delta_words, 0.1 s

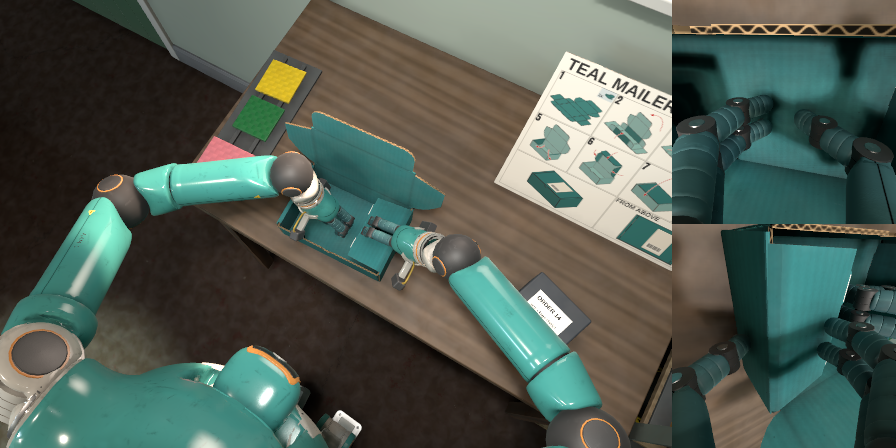R 21 980 286, -42 82 38, -78 -54 31, 59, tips 0 -37 145, 12 41 146, -12 37 147. L -90 1019 332, 21 98 -5, -84 21 51, 18, tips 0 17 144, 12 -17 147, -12 -18 147. Base. Camera 1042, -8 95 31, 100 8 0

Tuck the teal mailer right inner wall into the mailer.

R down 11 away 3 tipaway 1 cw 1 tipright 9 close 10t500505500i500493500m500495500 L left 1 down 14 tipnear 1 open 16t500515505i500500500m500500500 B500500500
